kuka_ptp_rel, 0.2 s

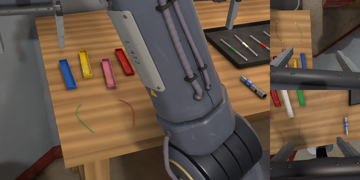R joints -31 40 15 76 -24 81 51, 443 51 204, 0 0 -100, 0 -100 0, 110. L joints 25 8 -2 83 -18 80 -25, 386 465 223, 0 0 -100, 0 100 0, 110. Torso joints 495. Camera -223 387 546, 78 -18 -60, -21 -98 2

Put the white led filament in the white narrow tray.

R: PTP_REL {A1 -0.06, A2 0.07, A3 -0.01, A4 -0.14, A5 0.02, A6 0.16, A7 0.01}
L: PTP_REL {A1 0.05, A2 0.07, A3 -0.02, A4 -0.10, A5 0.05, A6 0.09, A7 -0.08}
L: GRIP(70.0)
